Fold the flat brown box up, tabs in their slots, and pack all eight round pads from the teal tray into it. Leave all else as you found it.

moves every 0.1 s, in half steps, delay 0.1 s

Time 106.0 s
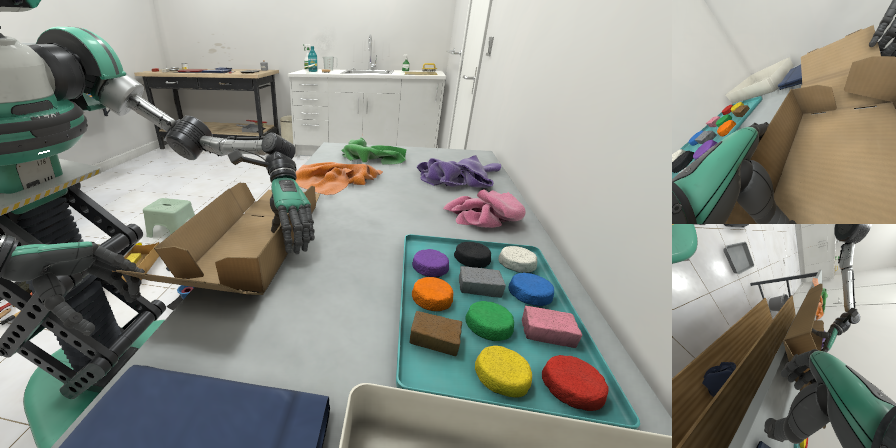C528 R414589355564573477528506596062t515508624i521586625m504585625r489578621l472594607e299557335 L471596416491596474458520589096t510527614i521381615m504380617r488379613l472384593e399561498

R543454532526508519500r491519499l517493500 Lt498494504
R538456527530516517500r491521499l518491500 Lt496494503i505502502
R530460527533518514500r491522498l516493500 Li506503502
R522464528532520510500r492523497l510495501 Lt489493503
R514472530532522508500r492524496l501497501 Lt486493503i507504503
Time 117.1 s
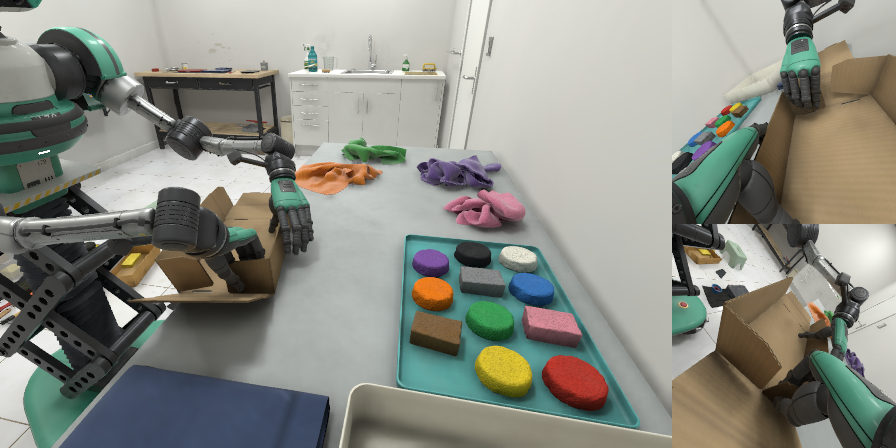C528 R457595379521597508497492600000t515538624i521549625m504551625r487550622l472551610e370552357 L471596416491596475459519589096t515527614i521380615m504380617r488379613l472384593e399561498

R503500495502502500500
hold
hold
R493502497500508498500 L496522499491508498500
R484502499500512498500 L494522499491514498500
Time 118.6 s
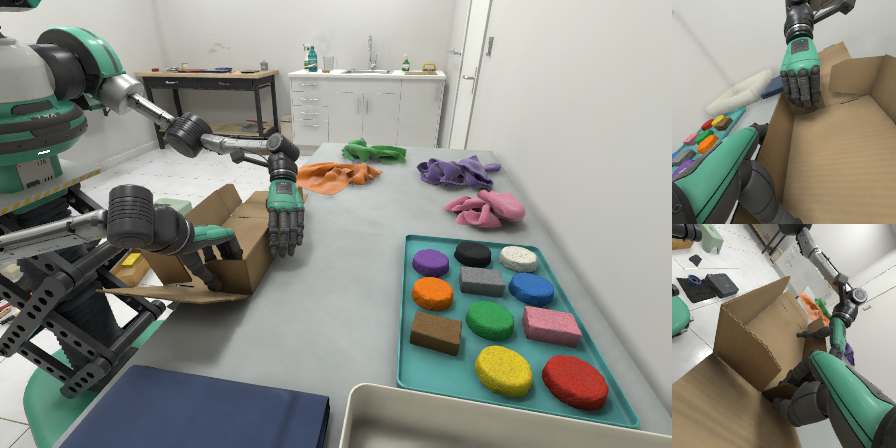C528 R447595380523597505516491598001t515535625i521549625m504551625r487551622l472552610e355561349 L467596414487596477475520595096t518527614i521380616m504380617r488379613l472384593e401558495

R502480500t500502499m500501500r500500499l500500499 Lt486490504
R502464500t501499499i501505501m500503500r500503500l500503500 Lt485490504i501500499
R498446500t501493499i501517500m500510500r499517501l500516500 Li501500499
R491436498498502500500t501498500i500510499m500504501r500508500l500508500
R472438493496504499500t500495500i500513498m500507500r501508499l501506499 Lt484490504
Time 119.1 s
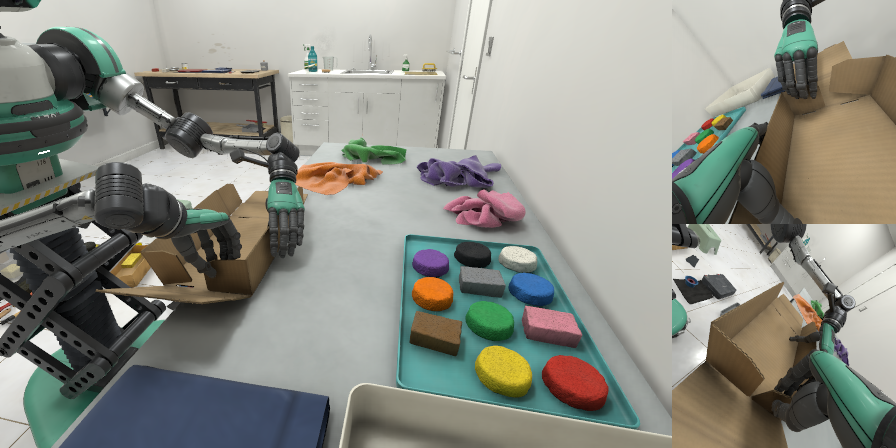C528 R446586380523597505517491598012t515531624i521557626m504558624r486561623l472561610e355560348 L467596414487596477475520595096t517527614i521381615m504380617r488379613l472384593e401558495

R451446487495506495500i500505500m500504501r501501499l501503499e453490458 Lt484490503
R428458484494508491500t500492500i500508501m500510500r500507500l501508500 Lt484489503
R412472478492508489500t500488501i500511501m500513501r500510500l500513500 Lt483489503i500499500
R402492480489506488500t500484500i500515500m500516500r500512500l500515500
R399506483489506486500t500483500i500517500m500517500r500516500l499517500
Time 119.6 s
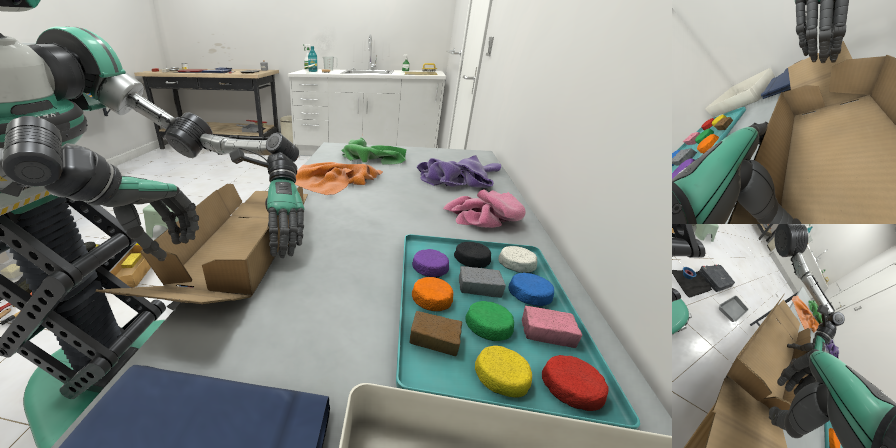C528 R429574375531595497522496597036t515520625i521571626m504571626r487571622l473573610e340558337 L467596414487596477475520595096t517527614i521380615m504380617r488379613l472384593e401558495

R408516485491504485500t500489500l500510500 Lt483489503i501501501
R420518485491502485500t500496500r500509500
R429524483491500485500l500502500e388488499
R434532474489502484500e388522532
R439544461488502482500e387540557 Lt489490504
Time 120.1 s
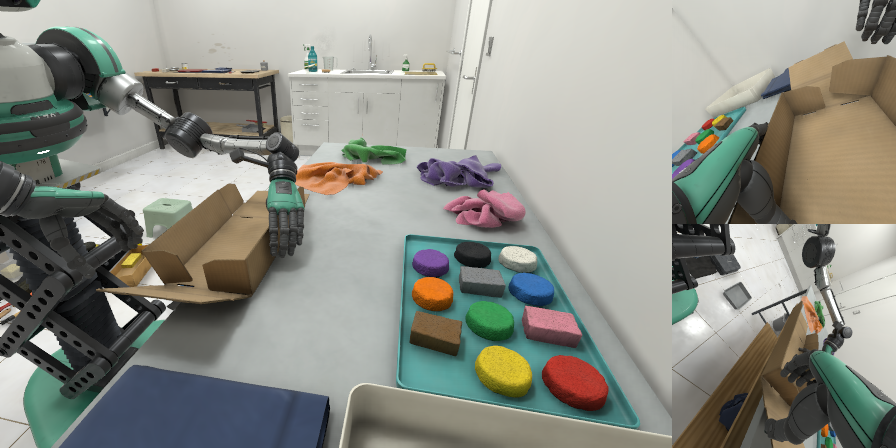C528 R406577371545589488524501597062t515508624i521585625m504585625r487586622l473588610e308552330 L467596414487596477475520595096t512526614i521380615m504380617r488379613l472384593e401558495

R451556444486502480500l500501499 Lt490491504
R463566434486502478500l500500499 Lt491491504i500501501
R476572431486504478500 Lt492491504
R490570437486504480500
R510562449488504482500 Lt492491504
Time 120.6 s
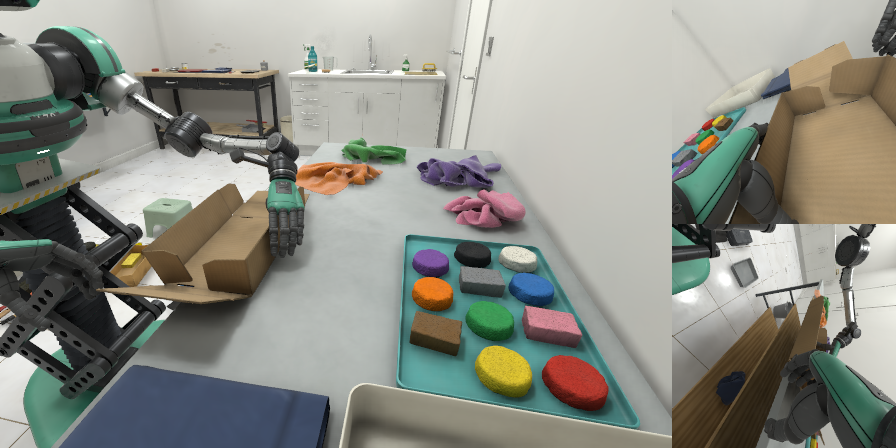C528 R396592356561576477527507596062t515508624i521585625m504585625r487586622l473588609e283561347 L467596414487596477475520595096t513527615i521380616m504380617r488379613l472384593e401558494

R529552462493502483500l500500501 Lt492491503i501501500
R542536474496502489500
R548522483497502494500 Lt493491503
R552510486l500500499
R547502489l500499500
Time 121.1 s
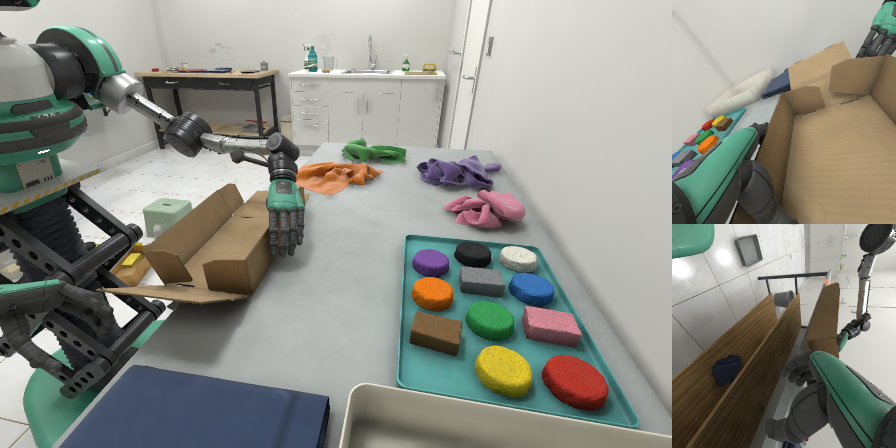C528 R404601347568567472530509595062t515508624i521585625m504585625r487586622l473588610e284566350 L467596414488596477476520595096t514526614i521381616m504380617r488379613l472384593e401558494

R529500494 Lt493492504
hold
Lt493492504
Li500499500
Lt494491503
hold
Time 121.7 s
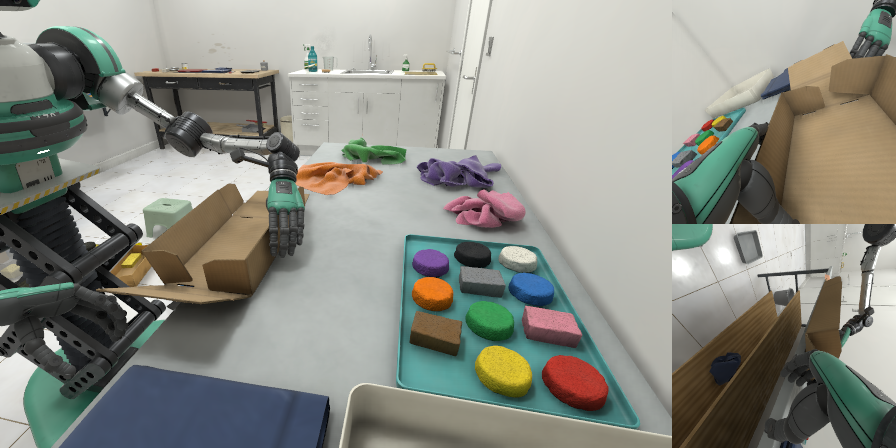C528 R409601346568567472530509595062t515508624i521585625m504585625r487586622l473587609e290566347 L467596414488596477476520595096t514527615i521381616m504380617r488379613l472384593e401558494

R504500501
Li500501500
Lt494492504
hold
Lt495492504
R502500502
R509480506502496502500
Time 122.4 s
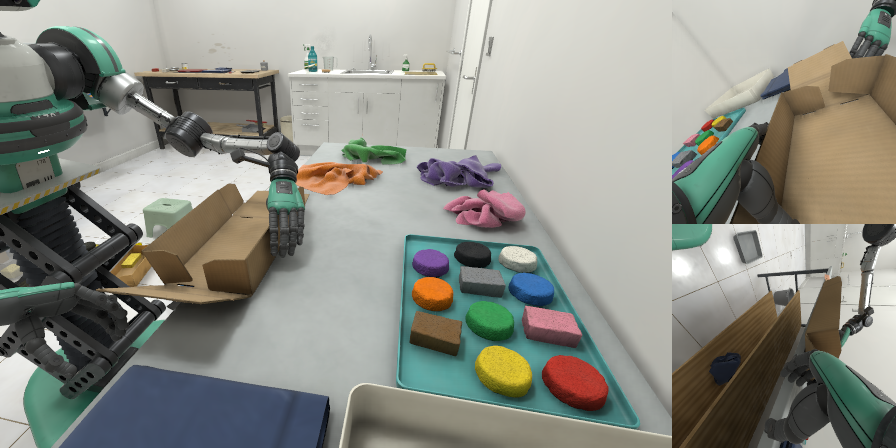C528 R409601346568567472530509595062t515508624i521585625m504585625r487586622l473587609e290566347 L467596414488596477476520595096t514527615i521380615m504380617r488379613l472384593e401558494

R517452515505492505500
R526434528509490513500
R530432539510492518500t500499500i500501500m500501500r500501500l500502500
R535438544512494520500t500495500i500505500m500505500r500505500l500503499
R539446543516496521500l500504499
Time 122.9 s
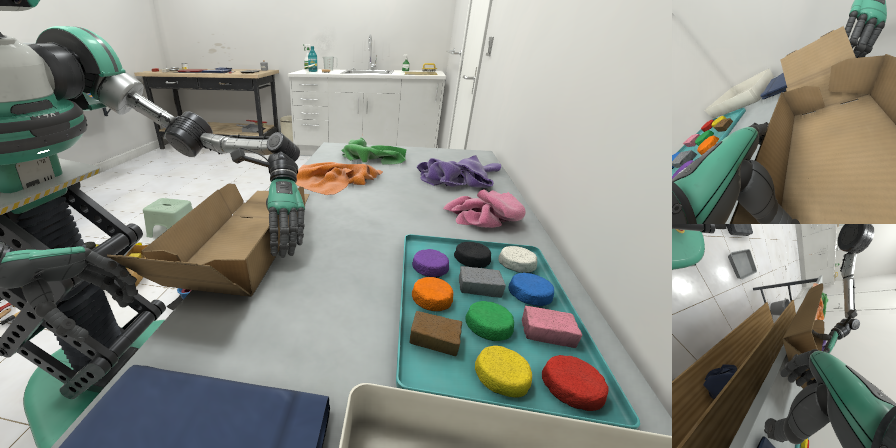C528 R413590352564574479524506597062t515508624i521586625m504585625r487586622l473588609e298563340 L467596414488597477476520595096t514527615i521380615m504380617r488379613l472384593e401558494

R540454539522502520500r500505499l500503499 Lt495492504
R535458534528510517500
R528464531529514515500m500501500r500501500
R522468530529516513500r500499500
R516476528529518511500m500502500 Li500500501
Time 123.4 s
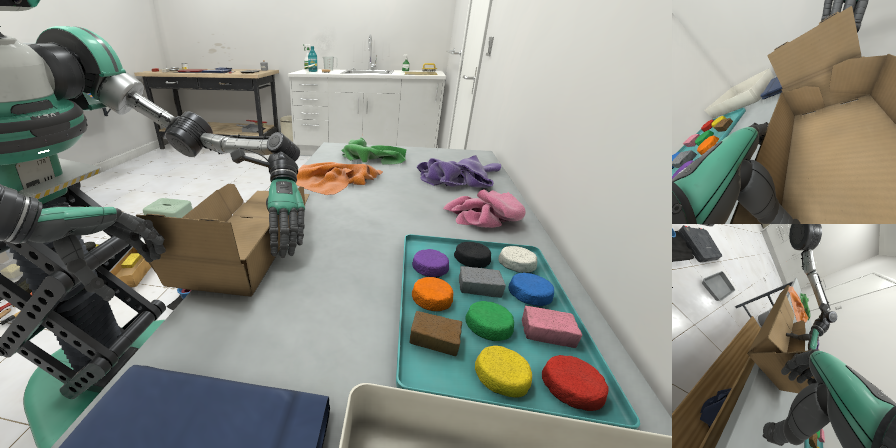C528 R421577363550587495530489595072t515503624i521590625m504590625r487592621l473592608e314560334 L467596414488597477476520595096t515527615i521380615m504380617r488379613l472384593e401557494

R506484529530520506500r500499500 Lt495492503
R500490531529522504500
R496494531528522507500 Lt495492503
R496496531525522505500m501501500
R494500534523526504500m501500500
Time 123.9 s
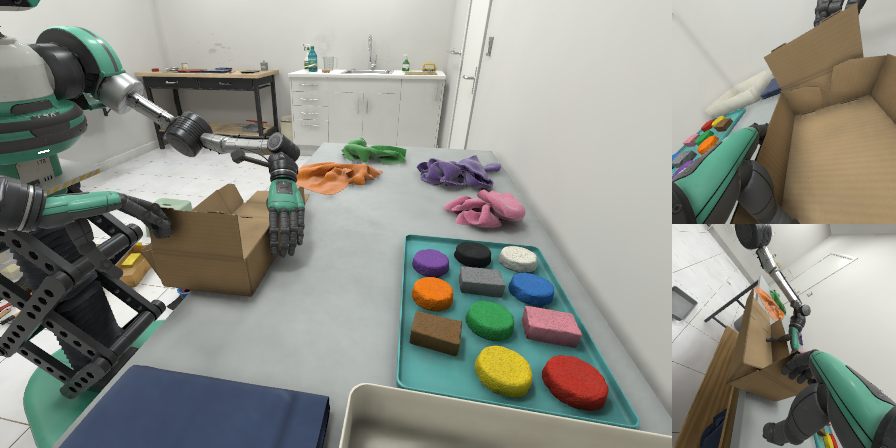C528 R421573371544589509548468582072t515503624i521589626m504591625r487591621l473592608e314564337 L468596415488596477476520595096t515526614i521380616m504380617r488379613l472384593e401558494

R495502536521528502500m500499500
R495502536516530501500 Li500501500
R495504538514532499500i501504500
R493504540514532499500i501506499 Lt496493504
R494506542516530499500i501507499 Li501500499
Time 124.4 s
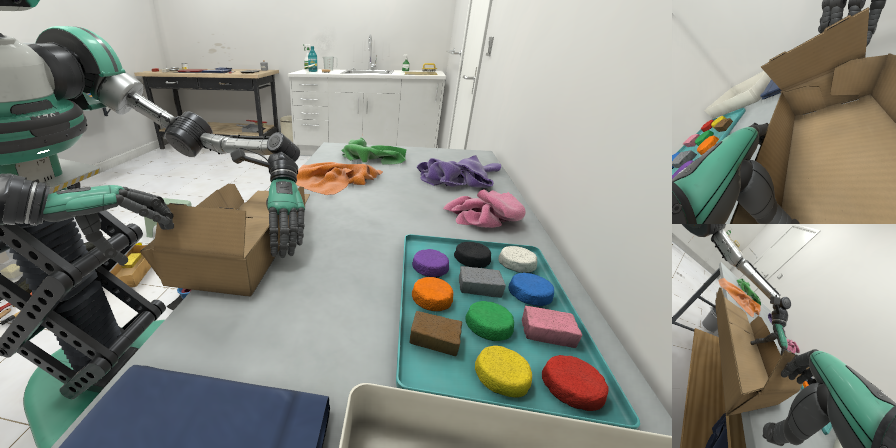C528 R419574380546588511568457559070t515503624i520586626m504590625r487591621l473592608e306569344 L467596415488596477476520595096t515527614i521381616m504380617r488379613l472384593e401558494

R495506540516530501500i501508499
R498512541514526499500i502506500
R500520543514518497500i502505500 Li500499500
R508526541511508496500
R517528533507502497500i502501500
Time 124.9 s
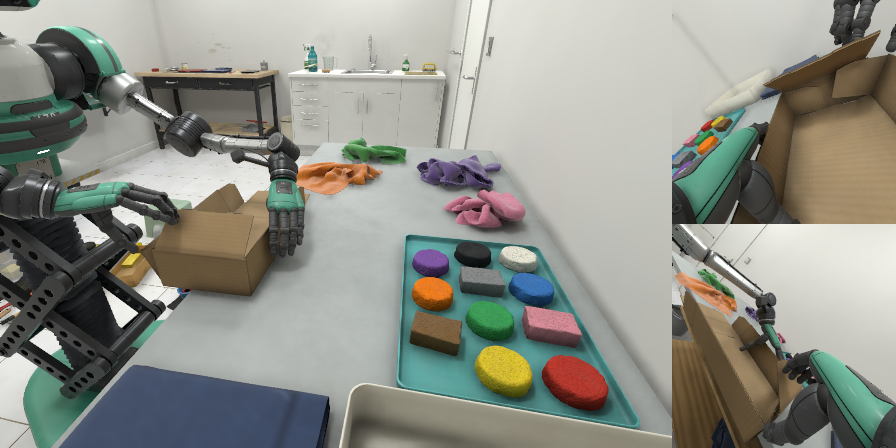C528 R418576390551585513578448536074t515503624i521594625m504590625r487591621l473592608e300578357 L467596414488597477477520595096t515527615i522380615m504380617r488379613l472384593e401557494

R528524519504498501500i502499500
R538520507501496506500i501498501
R539518501496494511500i501497501
R531516500491494516500i500496501
R522518500488492523500i500499500 Li499501501
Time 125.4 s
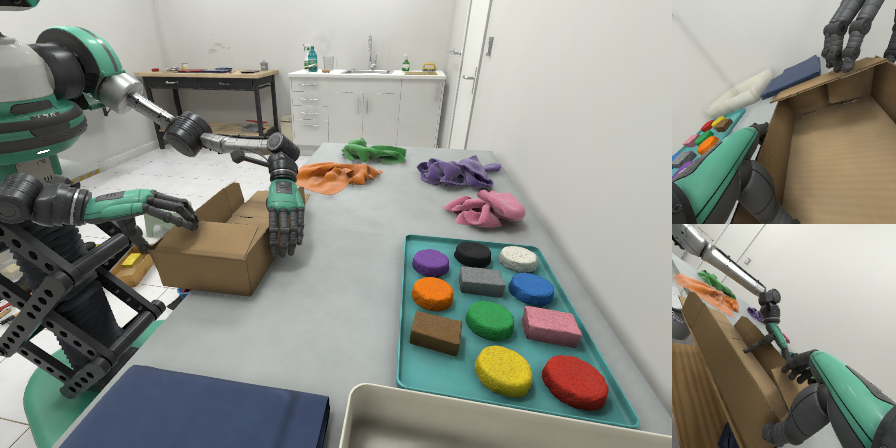C528 R425581394547587515579451537075t516502624i522593626m504590625r487591621l473592608e306581360 L467596414488597477477520595096t515527615i521380615m504380617r488379613l472384593e401557494

R516520501485492527500t499506501i499499500m500499500r500496500l500497501e562496482
R512516500488494523500t499510500i499497500m500498499
Ri499497500m500498500 Li500501500
Rm500498500r500498500l499499500
Ri499499500m500497501r500497500l499498500 Lt496492503
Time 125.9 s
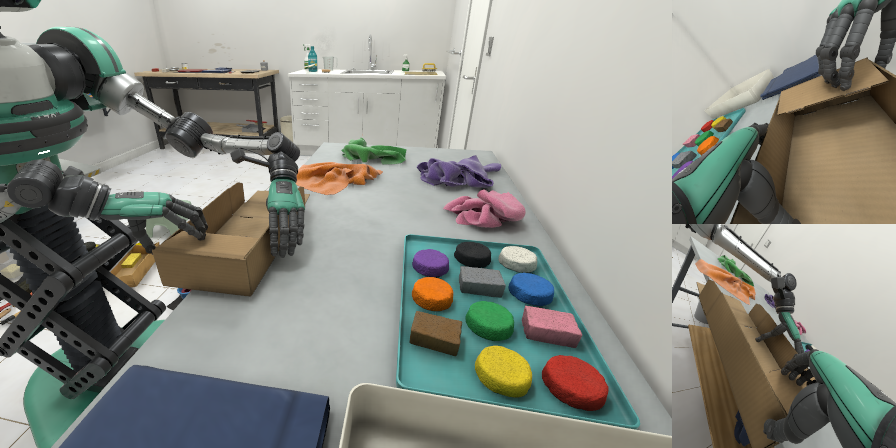C528 R426584394533594510583467544067t516507624i521589626m504589625r487587621l473587610e318580356 L467596414488596477477520595096t515527615i520381616m504380617r488379613l472384593e401558494

Rt499502500r500497500l499499499 Li501500500
R502504498496490503500t499501500l499501499 Lt496493503
R497502493491476506500i500501500l499503498
R492502489487466507500t499500500m500498500l499503498 Li500499500
R491500487487464507500l499503498 Lt496493503
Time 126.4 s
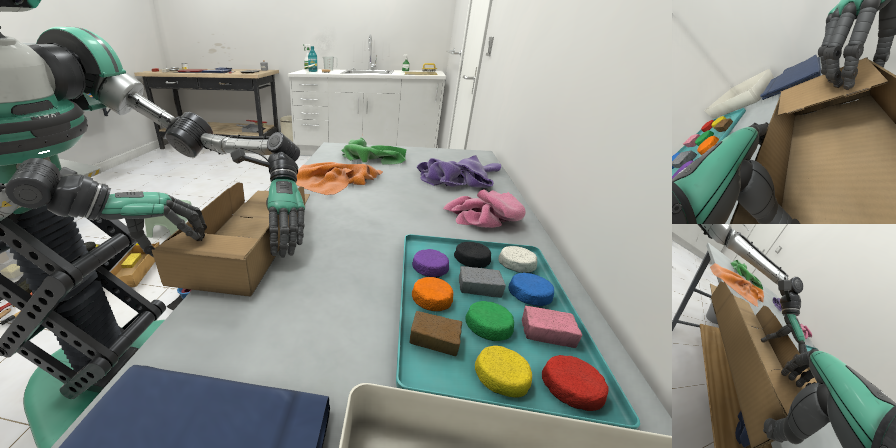C528 R425583393530595509578470554067t516508624i521589626m504590625r487584621l473582611e319578353 L467596415488596477477520595096t515527615i521381616m504380617r488379613l472384593e401558494

R496502489487464507500l499503498
R504502491487466505500l499503498
R517502491487466505500l499504498
R530502488486464503500t497500500l499504498
R539502488486464503500l499504498 Li501501500
